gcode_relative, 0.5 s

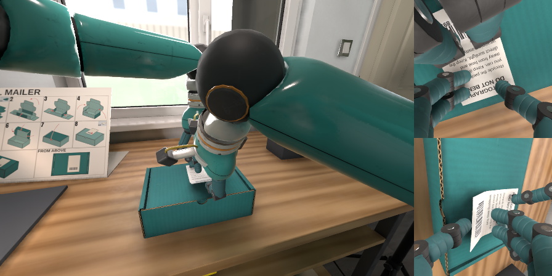R 483 1 885, 59 12 -80, 73 32 60, 23, tips 0 -22 145, 12 18 146, -12 18 147. L 561 15 868, 0 1 -100, 18 98 0, 28, tips 0 23 145, 12 -22 147, -12 -23 146. Base. Head 0 20. Camera 201 0 1071, 94 0 -35, 0 -100 0

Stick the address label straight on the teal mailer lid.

T1 G91 G1 X-7.3 Y-1.3 Z0.6 A0.0 B0.0 C0.0 S19.7
T1 M100 (thumb) 0.0 3.1 1.6
T1 M100 (middle) 0.0 -0.2 -1.0
T2 G91 G1 X0.0 Y0.0 Z0.0 A0.0 B0.0 C0.0 S36.8
T2 M100 (thumb) 0.0 0.9 1.0
T2 M100 (index) 0.0 -1.3 1.0
T2 M100 (middle) 0.0 -0.7 1.2
